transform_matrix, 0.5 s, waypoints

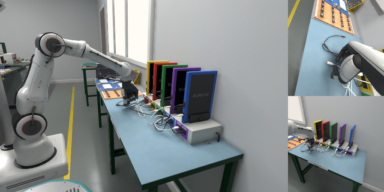R 612 191 24, -6 -18 -98, 60 78 -18, 6, tips 24 47 155, 25 87 157, 9 61 106, -14 57 94, -30 55 85. Base. Camera 187 -812 452, 47 83 -30, 88 -48 2
matrix: -0.794 0.605 -0.064 0.612 0.605 0.775 -0.181 0.191 -0.060 -0.183 -0.981 0.024; gripper: 0.006; thumb: 0.024 0.047 0.155; index: 0.025 0.087 0.157; middle: 0.009 0.061 0.106; ring: -0.014 0.057 0.094; little: -0.030 0.055 0.085
base: 0.000 0.000 0.000

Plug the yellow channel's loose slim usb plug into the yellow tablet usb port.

matrix: -0.811 0.584 -0.033 0.614 0.579 0.794 -0.184 0.189 -0.081 -0.169 -0.982 0.007; middle: 0.008 0.062 0.105; little: -0.030 0.056 0.084
